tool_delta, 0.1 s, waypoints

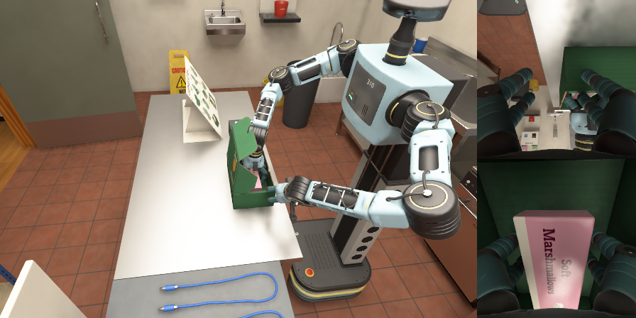R 68 813 800, -6 100 0, 99 6 12, 69, tips 19 -43 131, 19 43 131, -19 43 131, -19 -42 131. L 170 748 658, -10 78 62, -99 -2 -13, 59, tips 18 38 131, 19 -38 132, -19 -38 131, -19 38 131. Base. Camera 834, 2 66 75, 100 -2 0

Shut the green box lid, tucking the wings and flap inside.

R500497468512500500499t500499500i500500500m500500500r500499500 L503499504502501498499t500500500i500500500m500500500r500504502 B500500500
